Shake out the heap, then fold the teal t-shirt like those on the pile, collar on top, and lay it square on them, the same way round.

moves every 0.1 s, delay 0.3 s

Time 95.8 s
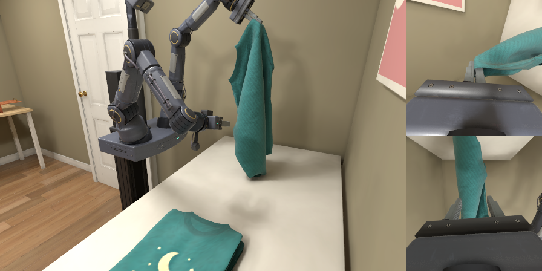C520 R519566466558528576419513557060e443498465 L563469517571558460450582529002e470478582

hold
hold
hold
hold
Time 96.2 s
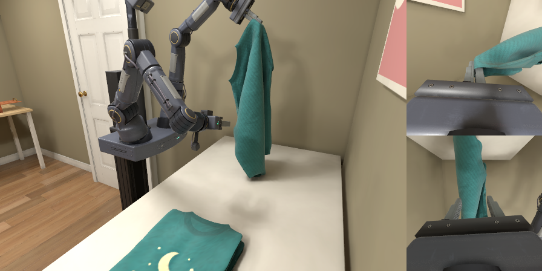C520 R519566466558528576419513557060e443498465 L563469517571558460450582529002e470478582

hold
hold
hold
hold
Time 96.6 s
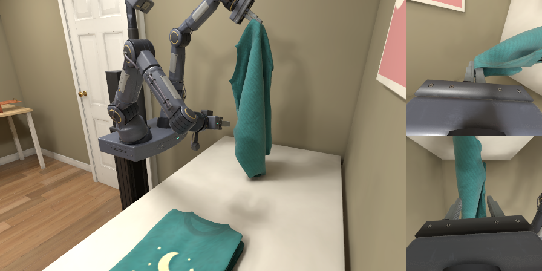C520 R519566466558528576419513557060e443498465 L563469517571558460450582529002e470478582

hold
hold
hold
hold
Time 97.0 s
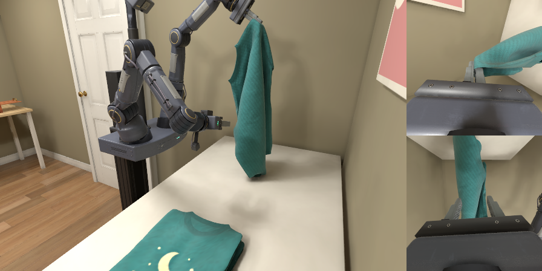C520 R519566466558528576419513557060e443498465 L563469517571558460450582529002e470478582

hold
hold
hold
hold
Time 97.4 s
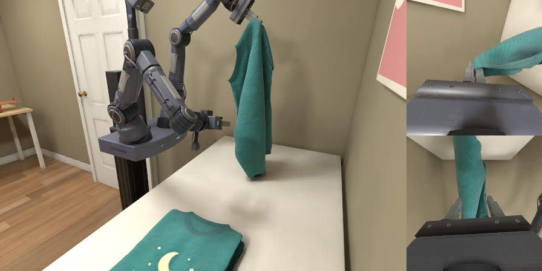C520 R519566466558528576419513557060e443498465 L563469517571558460450582529002e470478582

hold
hold
hold
hold
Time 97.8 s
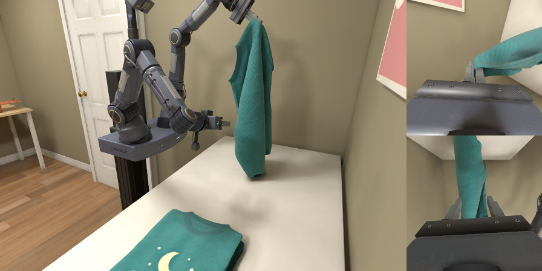C520 R519566466558528576419513557060e443498465 L563469517571558460450582529002e470478582

hold
hold
hold
hold
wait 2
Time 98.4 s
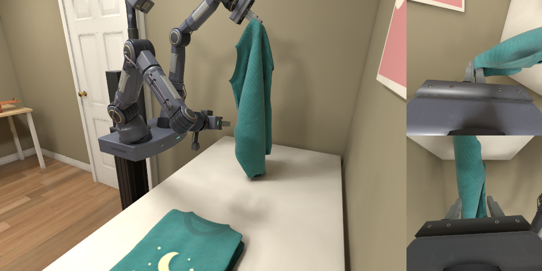C520 R519566466558528576419513557060e443498465 L563469517571558460450582529002e470478582

hold
hold
hold
R499500502 L498500502500499500500
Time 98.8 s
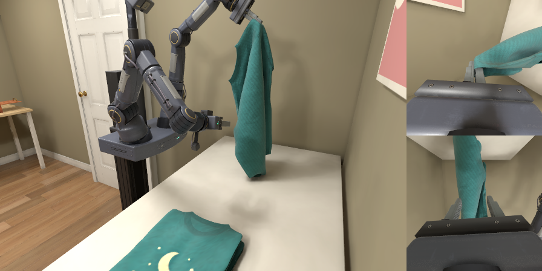C520 R519566466558528576419513557060e443498465 L563469517571558460450582529002e470478582

R497501508500502501500 L497501503499494500500
R494502514501505501500e496491509 L496503504499489500500
R492502517501506501500 L496505505499486500500
R493502517501506502500 L496505506499485500500e488502484
R494502517501506502500 L496505506499485499500e488503482
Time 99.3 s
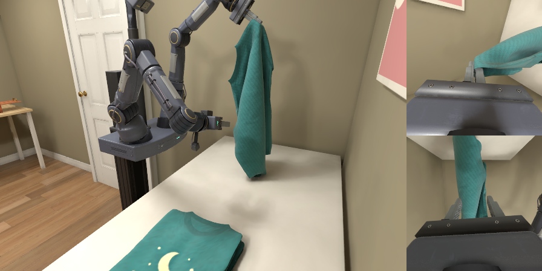C520 R519566468559528576419513558060e443498466 L563470517572558462449582527002e469478582

R493502517501506502500 L496504505499486499500
R493503517501506502500 L496504505499486500500
R493502517501505502500 L496504506499486500500
R493503517501505502500 L496504506500485500500
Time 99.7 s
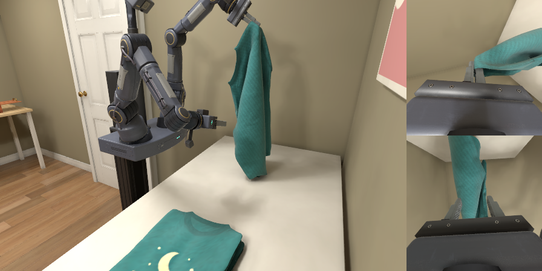C520 R516567474565528571425510565060e439493470 L562472519579557477445582515002e464479576

R493502517501506501500 L496504505500485500500
R493502517501506501500 L496503505499486500500
R493503517501506502500 L497503506499486500500
R493503517501506502500 L497502506499486500500
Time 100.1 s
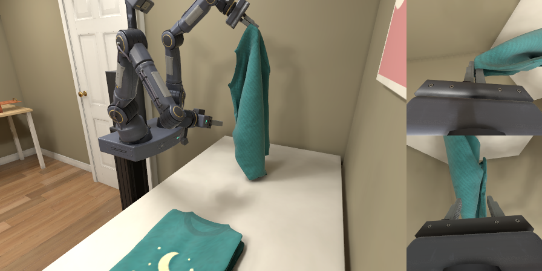C520 R513569481570529566430507571060e435490473 L560474521582557493443582502002e461481569

R493502517501506502500 L497503505499486500500
R493502517501505502500 L497502505499485500500
R493503517501505502500 L497501505499485500500
R493503517501506502500 L498500504499486500500
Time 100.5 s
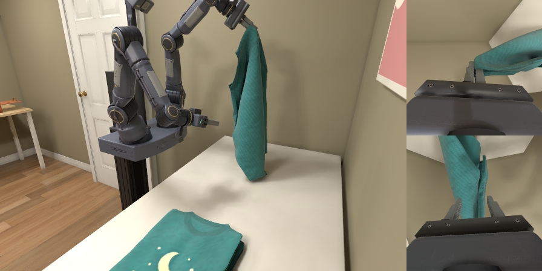C520 R511570488575529559437504578060e430487476 L559476522582557510444582490002e462484561

R493502517501506502500 L498500504499487500500
R495501511 L498500504500492500500
R498500505500501500500 L499500502500497500500
L499499502
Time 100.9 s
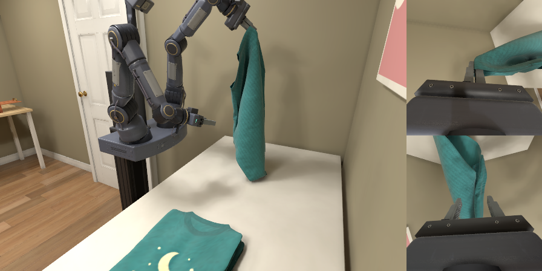C520 R508571495579531553445500583060e426484478 L558476524577557528448582476002e471490552

hold
hold
hold
hold
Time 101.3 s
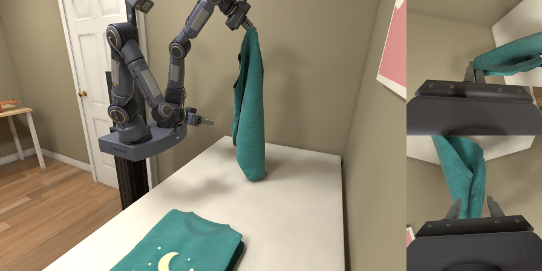C520 R507572497580531551446500584060e426484479 L558477524576557531449582473002e472491551

hold
hold
hold
hold
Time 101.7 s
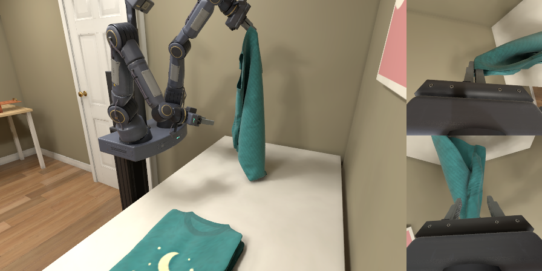C520 R507572497580531551446500584060e426484479 L558477524576557531449582473002e472491551

hold
hold
hold
L499499502
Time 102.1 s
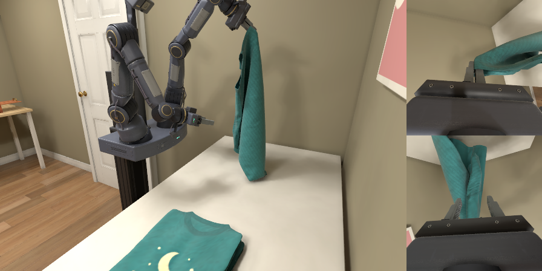C520 R507572497580531551446500584060e426484479 L558477524576557531449582473002e472491551

hold
hold
hold
hold
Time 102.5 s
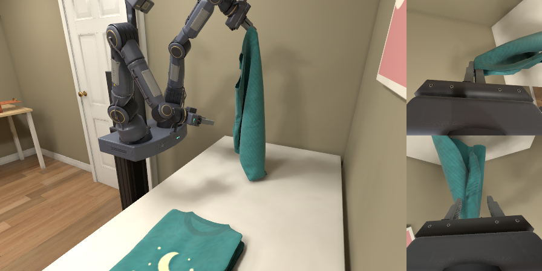C520 R507572497580531551446500584060e426484479 L558477524576557531449582473002e472491551

hold
hold
hold
hold
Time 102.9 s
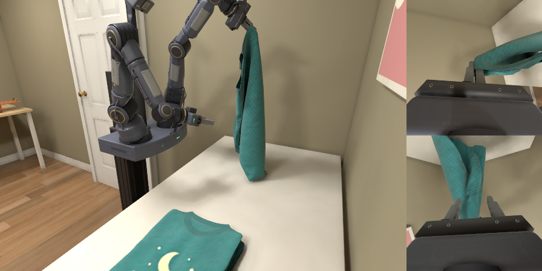C520 R507572497580531551446500584060e426484479 L558477524576557531449582473002e472491551

hold
hold
hold
hold
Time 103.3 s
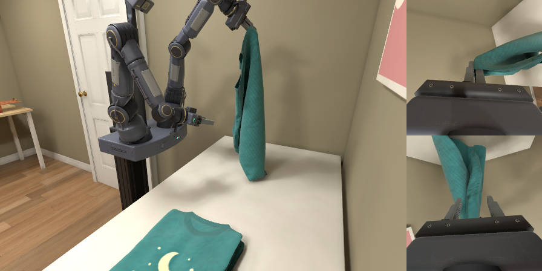C520 R507572497580531551446500584060e426484479 L558477524576557531449582473002e472491551

hold
hold
hold
hold
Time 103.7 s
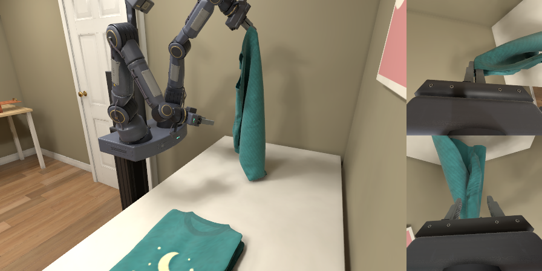C520 R507572497580531551446500584060e426484479 L558477524576557531449582473002e472491551

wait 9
R513497496501495499500
R526496492503490497497
R531496492503487497500
R530496494503487497500
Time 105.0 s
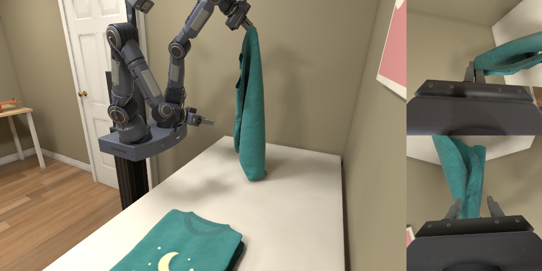C520 R507572497580531551446500584060e426484479 L558477524576557531449582473002e472491551

R528495496503487497496
R526496498504488497497
R524496500504488497500e530520495
R523496502503488497500
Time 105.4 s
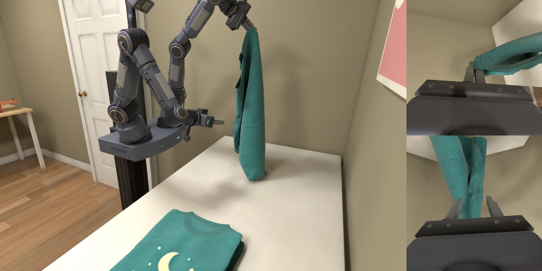C520 R519570494571526565433499574057e438490475 L559477524576557531449582473002e472491551

R519497505503488497500
R515498508503488496496
R511498510504488496500
R509498512503488497500
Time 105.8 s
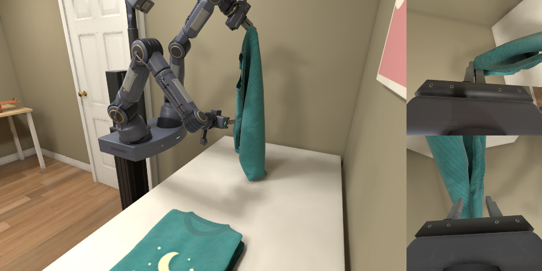C520 R531569493557519580419499558054e453500472 L558477524576557531449582473002e472491551

R509498515502493498500
R509499520
R510500524
R512501526
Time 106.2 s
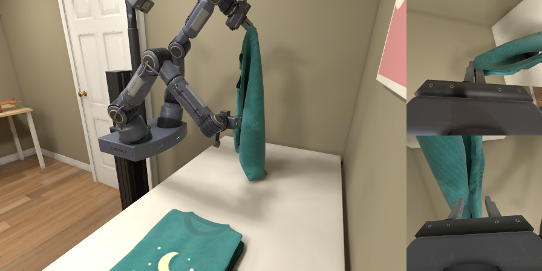C520 R535568496544513589411500545050e459506470 L558477524576557531449582473002e472491551

R512502526
R511502524e510503512
R508501519
R505500513
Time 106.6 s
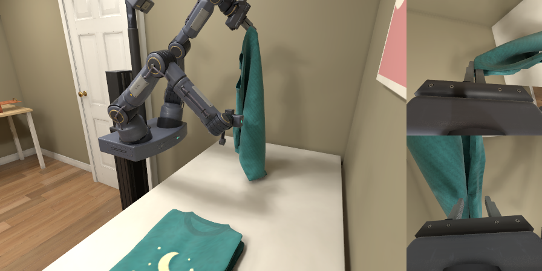C520 R541569506543512590410500543050e463508474 L558477524576557531449582473002e472491551

R502500507
hold
hold
hold
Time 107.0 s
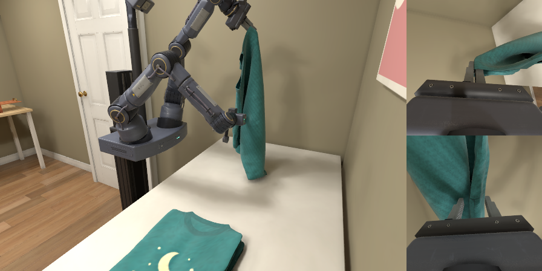C520 R544570513543512590410500543050e465508477 L558477524576557531449582473002e472491551

hold
hold
hold
hold
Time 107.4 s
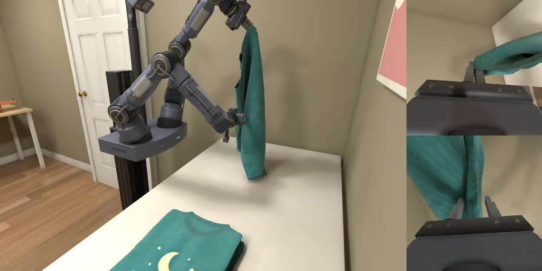C520 R544570513543512590410500543050e465508477 L558477524576557531449582473002e472491551

hold
hold
hold
hold
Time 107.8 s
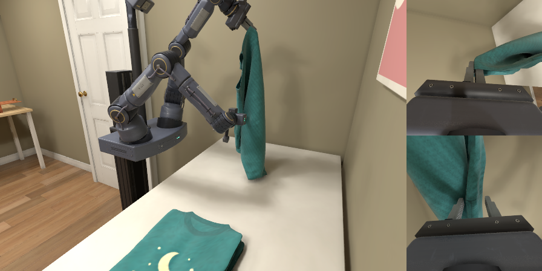C520 R544570513543512590410500543050e465508477 L558477524576557531449582473002e472491551

hold
hold
hold
hold
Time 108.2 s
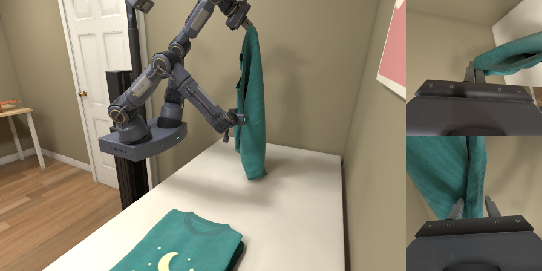C520 R544570513543512590410500543050e465508477 L558477524576557531449582473002e472491551

hold
hold
hold
hold
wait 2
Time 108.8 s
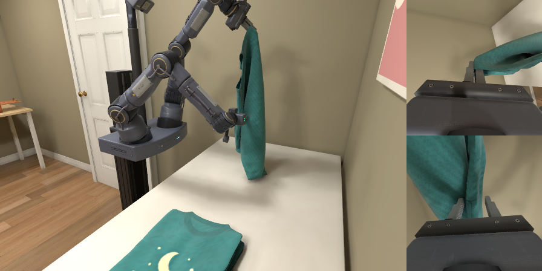C520 R544570513543512590410500543050e465508477 L558477524576557531449582473002e472491551

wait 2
R501500504
R502500508500500500497
R502500508
R501500506
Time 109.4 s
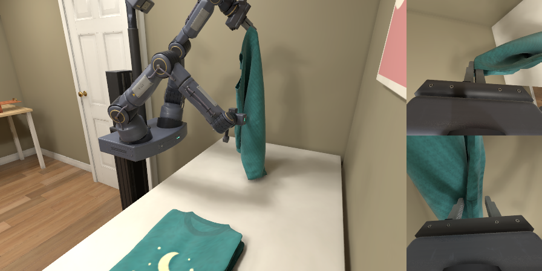C520 R545570514543512590410500543050e465508478 L558477524576557531449582473002e472491551

hold
hold
R499499501500500500460
R499499501500500500460
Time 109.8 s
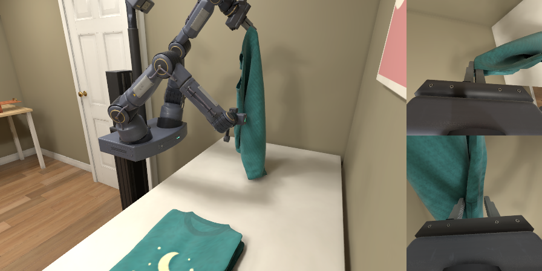C520 R546570516543512590410500543047e466508478 L558477524576557531449582473002e472491551

R499499501500500500467
hold
hold
hold
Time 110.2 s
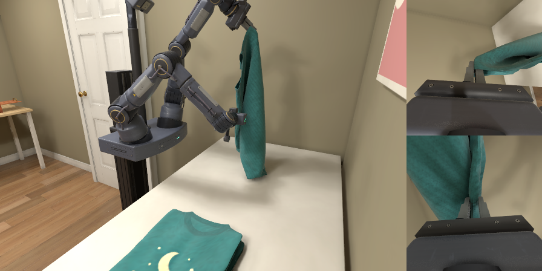C520 R546570516543512590410500543005e466508478 L558477524576557531449582473002e472491551

hold
hold
hold
hold
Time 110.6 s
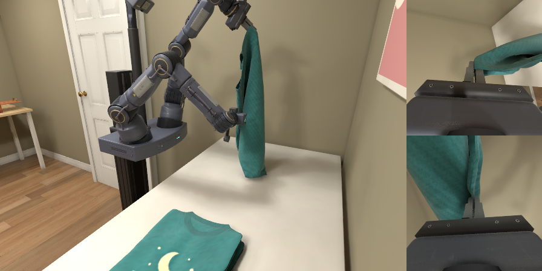C520 R546570516543512590410500543003e465508478 L558477524576557531449582473002e472491551

hold
hold
hold
hold
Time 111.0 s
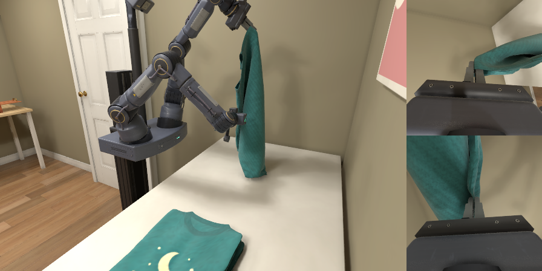C520 R546570516543512590410500543003e465508478 L558477524576557531449582473002e472491551

hold
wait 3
R495496490495502500500 L500499502500503500500
R491492479490505500500 L502499503500507501500
R489489474488506500500 L501499503500509502500
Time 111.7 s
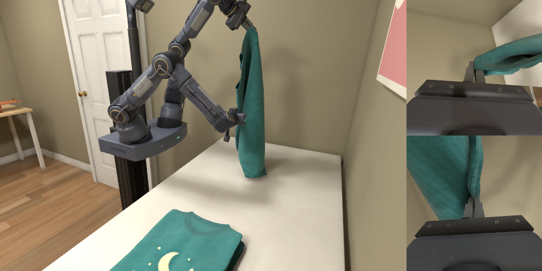C520 R546570516543512590410500543003e465508478 L558477524576557531449582473002e472491551

R489489474488506500500 L502499502500510502500
R490488474489506500500 L503499502500510502500
R491486475489507500500 L503499503501510502500
R491486476488507500500e479481508 L503499502501510502500
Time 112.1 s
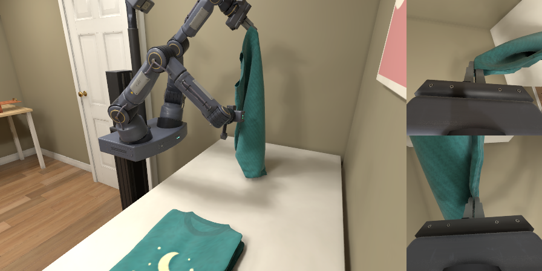C520 R543567509548522585412505548003e459502478 L559476525577559525446581478002e469489554

R491485476488506500500e480483509 L503499502500509502500
R492484477488506500500 L503499502500509502500
R492484477488506499500 L503499502500509502500
R492483478489506499500 L502499502500510502500
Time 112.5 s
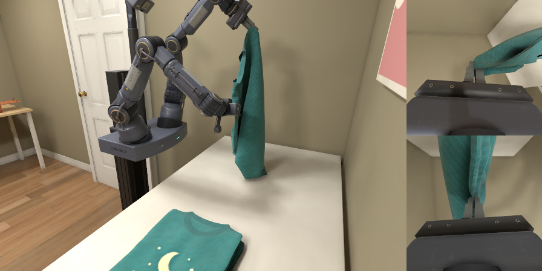C520 R539562498555535576417513555003e450494480 L561476525578561515441579487002e467485560

R492482478489506500500 L502498503500510502500
R493480478488506501500 L503498502501510501500
R493480478487505501500 L504499503500510501500
R493478478487505501500 L504499502500510501500
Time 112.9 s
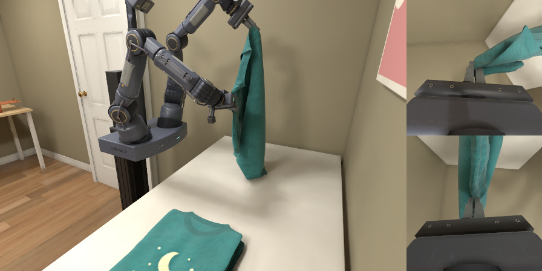C520 R535555487562548562423524559003e438486484 L563476525577564503437577497002e468482566

R493476478487505501500 L504498502500510501500
R493475478488505501500 L504498502500510500500
R493474478488505501500 L505498502500510500500
R493473479487505501500 L504498502500510500500
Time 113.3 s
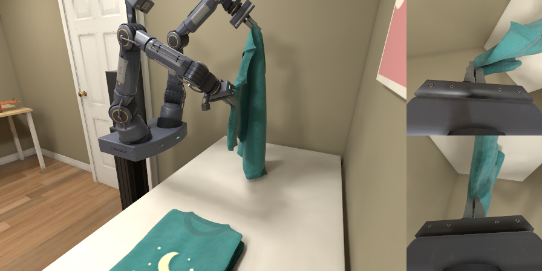C520 R533547478565558549426532559003e432483486 L565476526576565494435576506002e468481570

R494472480487505501500 L504499502500511501500
R494472481488504501500 L504499502500511501500
R494471481488504501500e495497509 L503498502500510500500
R495470481487505501500 L502498502500510500500
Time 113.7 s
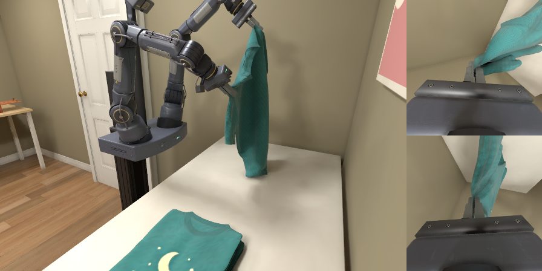C520 R530537468567566533430542558003e425480489 L567476526574565483437576515002e470480575

R495470484487505501500 L501499502500510501500
R495470485487505501500 L502499502500510501500
R495470487488505501500 L500499501500510501500
R496469489489504501500 L499499501500506500500
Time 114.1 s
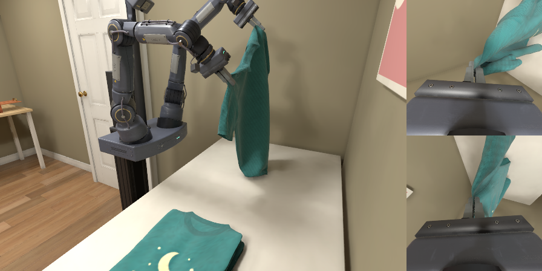C520 R528525460567572516433551554003e422479493 L569476526570566472439575525002e473479580

R496466489490504500500 L500499502e500500499
R496464490491503500500 L500499502e499500497
R496462490491503499500 L499499502
R496460491491503499500 L499500503
